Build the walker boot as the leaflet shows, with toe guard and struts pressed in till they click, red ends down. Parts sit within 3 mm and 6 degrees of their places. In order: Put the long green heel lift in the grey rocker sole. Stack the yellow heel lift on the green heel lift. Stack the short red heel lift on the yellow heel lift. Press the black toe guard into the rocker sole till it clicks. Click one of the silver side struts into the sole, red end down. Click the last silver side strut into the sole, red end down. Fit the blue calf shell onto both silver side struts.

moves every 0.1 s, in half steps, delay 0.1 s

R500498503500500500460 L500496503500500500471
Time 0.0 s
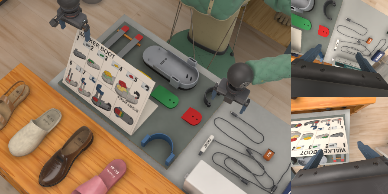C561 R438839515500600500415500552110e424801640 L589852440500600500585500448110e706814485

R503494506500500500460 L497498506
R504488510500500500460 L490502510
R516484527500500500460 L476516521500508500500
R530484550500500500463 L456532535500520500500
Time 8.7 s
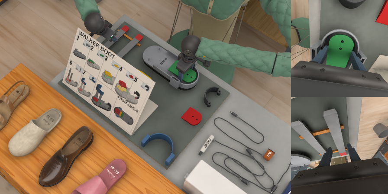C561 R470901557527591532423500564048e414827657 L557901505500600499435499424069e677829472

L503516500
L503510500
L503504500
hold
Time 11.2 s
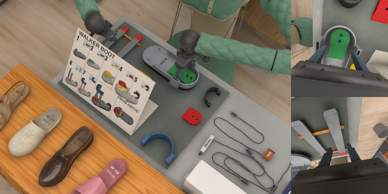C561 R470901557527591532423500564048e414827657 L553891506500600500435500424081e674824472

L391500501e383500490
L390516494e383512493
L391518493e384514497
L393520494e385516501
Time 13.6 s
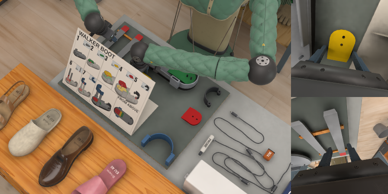C561 R470901557527591532423500564048e414827657 L504913506499600500436500423081e624833471

hold
hold
L501498501500500500479
hold
hold
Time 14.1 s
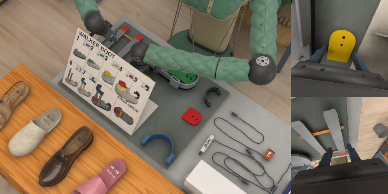C561 R470901557527591532423500564048e414827656 L504913506500600500436500423080e624834471

hold
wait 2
L503492500
L503484500
L506464500
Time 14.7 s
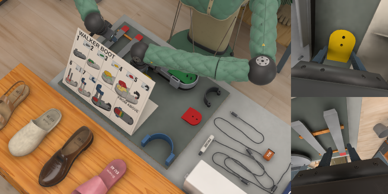C561 R470901557527591532423500564048e414827656 L504913506500600500436500423069e624834471

L510436499
L525414497e524466501
L548406497e541458501
L572416499e564466499
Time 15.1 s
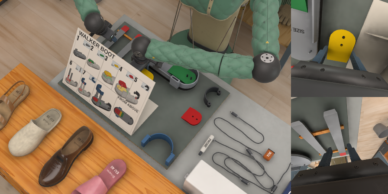C561 R470901557527591532423500564048e414827656 L506901505499600500436500423069e628828471

L591434503e579474497
L605456509
L612472513
L616488514
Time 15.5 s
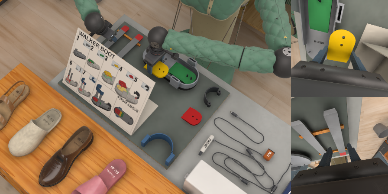C561 R470901557527591532423500564048e414827657 L524886506499600500436499423069e646820471

L612500513e596510503
L599516506e586516504
L578532499e568526503
L551540494
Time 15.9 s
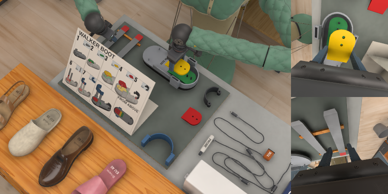C561 R470901557527591532423500564048e414827657 L548886508499600500436499423069e669821472

L524536493
L508526497
L503514500
L503504500
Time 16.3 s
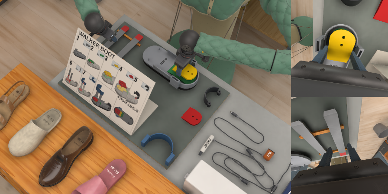C561 R470901557527591532423500564048e414827657 L554895507500600500436500423069e675826472

hold
hold
hold
L501500501
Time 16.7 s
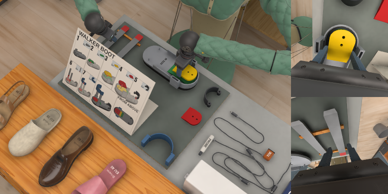C561 R470901557527591532423500564048e414827657 L555895507500600500436500423069e675827472

L503502503
L503508503
L501514501
L503518500
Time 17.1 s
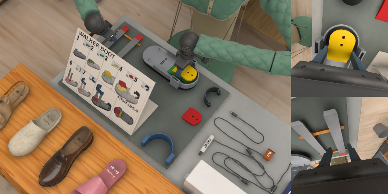C561 R470901557527591532423500564048e414827657 L554897507500600500436500423069e675827472

L503518500
L501518501
L501516501
L503508500
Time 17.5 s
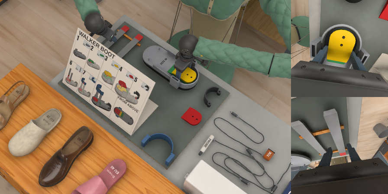C561 R470901557527591532423500564048e414827657 L554902507500600500436500423069e675830471

L503502500
hold
hold
L504500501500500500510
L504500501500500500509
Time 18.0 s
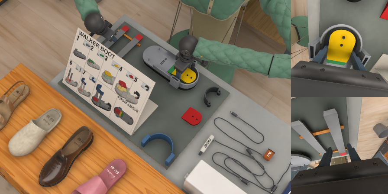C561 R470901557527591532423500564048e414827657 L554903507499600500436500423069e674831471

hold
L501498501
L501492501
L501484501
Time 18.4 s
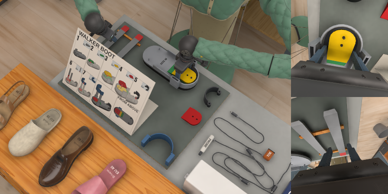C561 R470901557527591532423500564048e414827657 L554903507500600500436500423078e674831471

L506462497e503484503
L510434493e513470507
L514428469497500497508e514470508
L523444429493500490500e511476508
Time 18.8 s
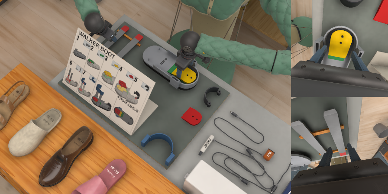C561 R470901557527591532423500564048e414827657 L555893506500600500436499423078e676827472

L521474400487500484500
L514508384486500483500
L509530381486500483500
L507540385486500483500e469510491
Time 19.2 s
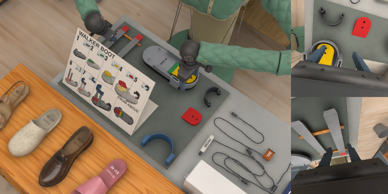C561 R470901557527591532423500564048e414827657 L559890483511599492436500423086e678823473

L507540400486500486500e470506493
L509536418489500492500
L510534434
L510528453
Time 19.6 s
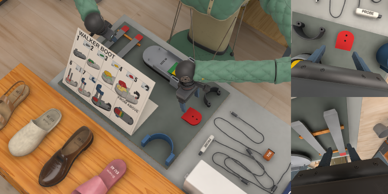C561 R470901557527591532423500564048e414827657 L560899463519597484436500423086e675825472

L509518475
L504510490499502499500
L501504499
L501500501500500500500
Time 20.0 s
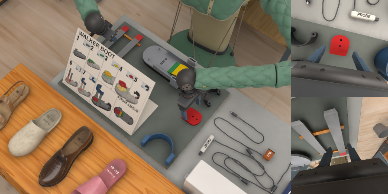C561 R470901557527591532423500564048e414827657 L561902458520597483435500424086e675828472

hold
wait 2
L503506500
L504516499
L508528494
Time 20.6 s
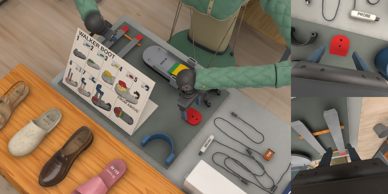C561 R470901557527591532423500564048e414827657 L561903458520597484435500424086e675828471

L511534494
L510532496
L508526497e490512496
L506514497
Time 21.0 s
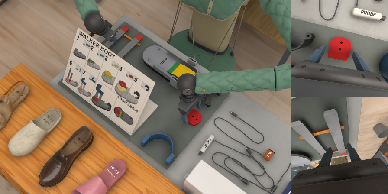C561 R470901557527591532423500564048e414827657 L563910456520597484435500424086e676832471

L503504500
hold
hold
hold
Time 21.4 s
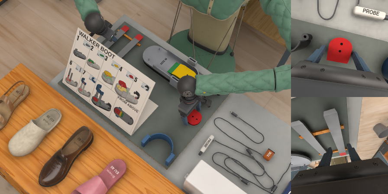C561 R470901557527591532423500564048e414827657 L563913456520597484435500424086e676832471

L503496500499500501474
hold
L501498501500500500500
L501498501
hold
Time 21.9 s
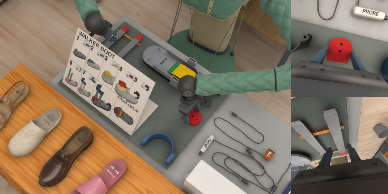C561 R470901557527591532423500564048e414827657 L563913456519597483435500424069e676832471

hold
L501494501
L501488504
L501468516
L501444535
